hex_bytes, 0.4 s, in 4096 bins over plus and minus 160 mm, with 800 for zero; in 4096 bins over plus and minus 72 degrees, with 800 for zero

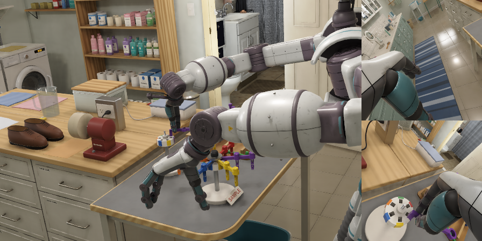R -99 747 1935, 0 100 -1, 3 1 100, 4, tips 21 43 153, 29 67 155, 6 68 154. L -67 615 1066, 0 100 0, 94 0 -33, 119, tips 21 14 152, 30 -130 154, 6 -130 154. Base. Camera 952, -3 35 94, 100 9 0

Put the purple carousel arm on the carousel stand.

7F880380E800800800FFF800800800800800800800800800800800800800800800000800800800800800800800800800800800800
